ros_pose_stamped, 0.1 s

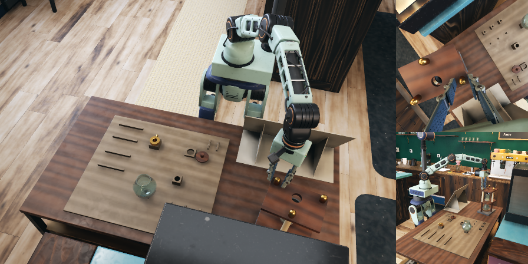R 654 238 1122, 7 -2 -100, -33 -95 0, 36. Base. Camera 1271 115 2060, -61 -14 -78, -25 97 1
pose: {position: {x: 0.6540, y: 0.2378, z: 1.1218}, orientation: {x: 0.986, y: -0.165, z: 0.036, w: 0.004}}
gripper: {position: 0.0358}
base: {forward: 0.0000, left: 0.0000, turn_left: 0.000}

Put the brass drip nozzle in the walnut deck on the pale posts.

pose: {position: {x: 0.6521, y: 0.2341, z: 1.1408}, orientation: {x: 0.986, y: -0.165, z: 0.034, w: 0.004}}
